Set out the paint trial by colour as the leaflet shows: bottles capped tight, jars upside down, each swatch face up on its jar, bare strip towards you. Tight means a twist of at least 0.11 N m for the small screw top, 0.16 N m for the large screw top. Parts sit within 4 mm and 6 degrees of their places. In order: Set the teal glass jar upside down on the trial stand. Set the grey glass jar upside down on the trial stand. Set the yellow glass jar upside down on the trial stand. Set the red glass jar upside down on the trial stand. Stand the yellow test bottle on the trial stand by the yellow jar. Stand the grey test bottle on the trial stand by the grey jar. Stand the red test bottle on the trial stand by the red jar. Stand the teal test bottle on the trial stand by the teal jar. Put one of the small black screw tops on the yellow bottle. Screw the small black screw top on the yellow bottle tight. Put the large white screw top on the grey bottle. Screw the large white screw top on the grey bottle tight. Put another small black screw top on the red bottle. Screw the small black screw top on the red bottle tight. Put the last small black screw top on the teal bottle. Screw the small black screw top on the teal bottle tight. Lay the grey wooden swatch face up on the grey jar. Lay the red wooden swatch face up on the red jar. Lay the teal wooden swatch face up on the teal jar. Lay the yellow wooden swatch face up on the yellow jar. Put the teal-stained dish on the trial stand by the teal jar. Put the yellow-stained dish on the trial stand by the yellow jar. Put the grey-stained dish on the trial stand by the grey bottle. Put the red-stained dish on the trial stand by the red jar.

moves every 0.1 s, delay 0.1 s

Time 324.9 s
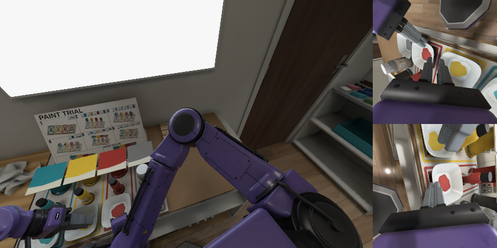C544 R436659283447574540474440576002e502568319 L417648282556580520424560474016e373574193

hold
hold
hold
hold
R501500500499500500514 L500489500
L500476500
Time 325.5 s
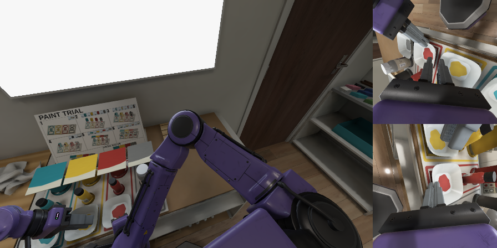C544 R436660283447574540474440576015e502569319 L417648282556580520424560474016e373574193

R500500500 L500459500
L500451500
L500454500
R500499499 L500465500
R502492495 L501479500
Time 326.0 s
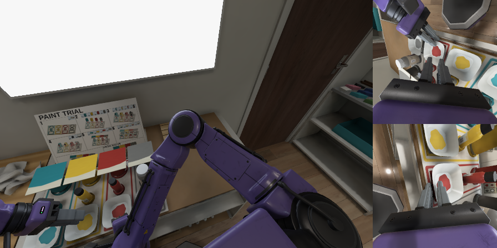C544 R436660283447575540474441576016e502569319 L416630282556580520424559474016e374572189

R504484490
R505475487
R504468487500500500534
R503459491
R502450495
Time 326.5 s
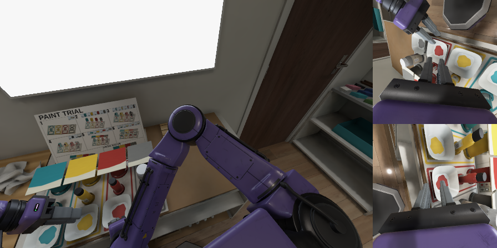C544 R438650279446575539474441576050e502563319 L417628282556580520424560474016e374571189

R501445498
R500447499
R500456500 L500500500
R500468500
R500482500
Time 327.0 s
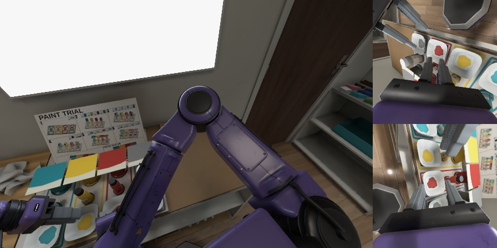C544 R438630278446575539474441576050e508552320 L416628282556580520424560474016e374571189

R500492500
hold
hold
hold
hold
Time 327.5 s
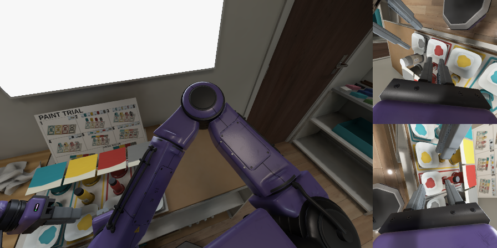C544 R438628278447575539474441576050e509551320 L416628282556580520424560474016e374571189

hold
hold
hold
hold
hold
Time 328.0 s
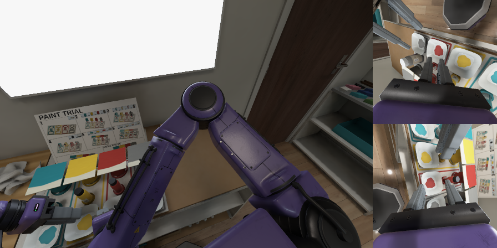C544 R438628278447575539474441576050e509551320 L416628282556580520424560474016e374571189

done
